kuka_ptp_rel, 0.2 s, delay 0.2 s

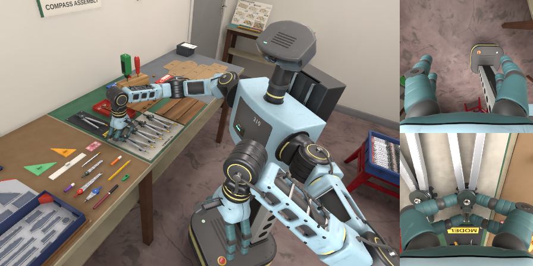R joints 51 50 -44 85 65 -101 -18, 521 -346 -2, 0 0 -100, 76 65 0, 21, tips 19 -18 109, 19 19 109, -19 12 106, -19 -12 106. L joints 91 72 -62 121 106 -115 142, 369 290 208, 1 0 -100, 0 -100 0, 112, tips 19 66 131, 19 -66 131, -19 -66 131, -19 66 131. Torso joints 597. Base. Camera 597 520 731, -37 -69 -62, -91 39 11

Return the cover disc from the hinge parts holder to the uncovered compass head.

R: GRIP(31.0)
R: SET_thumb({thumb_x 0.0, thumb_y -1.2, thumb_z -0.4})
R: SET_index({index_x 0.0, index_y 1.3, index_z 0.1})
R: SET_middle({middle_x 0.0, middle_y 2.6, middle_z 0.6})
R: SET_ring({ring_x 0.0, ring_y -2.6, ring_z 0.6})
